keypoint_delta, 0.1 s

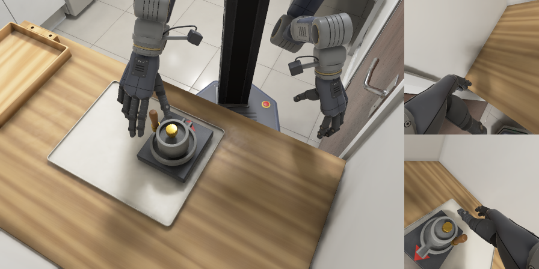R -121 655 457, -1 100 0, -30 0 -95, 41, tips 72 75 96, 26 130 109, 5 131 120, -16 87 121, -28 59 100. L 287 721 473, -18 97 16, -51 -23 83, 96, tips 15 11 123, 21 -104 125, 4 -104 126, -13 -105 122, -28 -103 103. Base. Camera 834, 1 87 50, 100 -1 0

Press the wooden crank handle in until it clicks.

R500500500496500486504500514t487527479i500511490m499517487r499552482l487559490 L500500500500500500500500500t500499501i500500500m500500500r500500500l500500500 B500500500
